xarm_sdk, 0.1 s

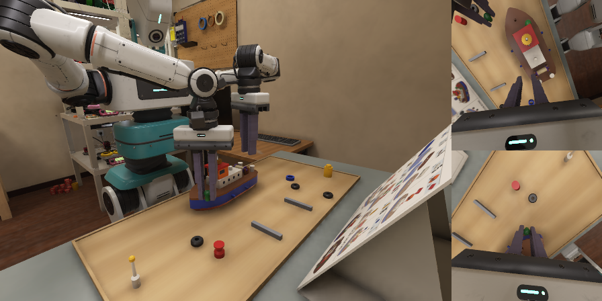R 469 -123 906, 0 -1 -100, -84 -55 0, 17. L 449 71 970, 0 0 -100, -94 33 0, 25. Base. Camera 837 -449 1161, -65 70 -29, 74 67 -3
right.set_servo_cartesian([469.0, -123.1, 905.5, 179.9, -0.3, -56.7])
right.set_gripper_position(113)
left.set_servo_cartesian([449.1, 71.1, 969.6, 180.0, -0.2, -109.4])
left.set_gripper_position(166)
base.move(0.0, 0.0, 0.0)

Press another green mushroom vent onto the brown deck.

right.set_servo_cartesian([442.7, -78.4, 913.5, 180.0, -0.1, -58.2])
right.set_gripper_position(0)
left.set_servo_cartesian([477.5, 122.6, 956.6, 179.9, -0.1, -109.8])
base.move(0.0, -0.1, 0.0)
